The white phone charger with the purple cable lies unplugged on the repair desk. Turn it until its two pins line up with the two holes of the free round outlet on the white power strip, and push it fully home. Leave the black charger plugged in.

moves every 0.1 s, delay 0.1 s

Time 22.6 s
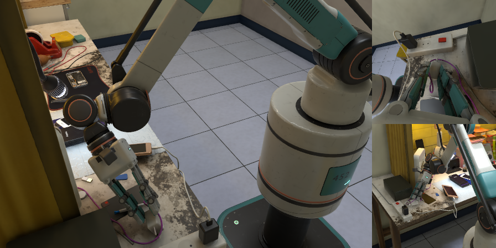C537 R478646365555570454417546470031e523525418

hold
hold
hold
R499498500499500501500
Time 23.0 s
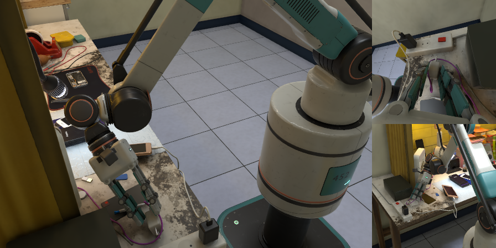C537 R478647365554570453416546471031e523525418

R497497499498500502500
R495496498497501503500
R494496498497501504500
R493497498496501504500
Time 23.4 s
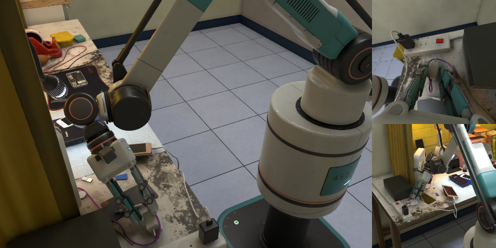C537 R476646364552570451414542470031e524525419

R492497498495502504504
R494495499495501507500
R497492500494501510516
R503487502493503514500
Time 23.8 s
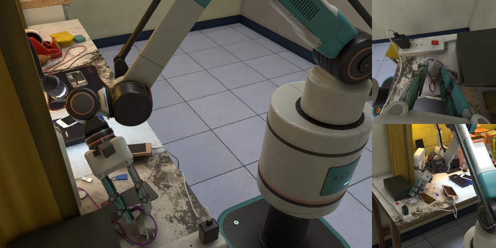C537 R473645363545571445411532469042e524523420

R506485505493506517512
R509487508494511516500
R508492509495515513508
R506496507496514509500
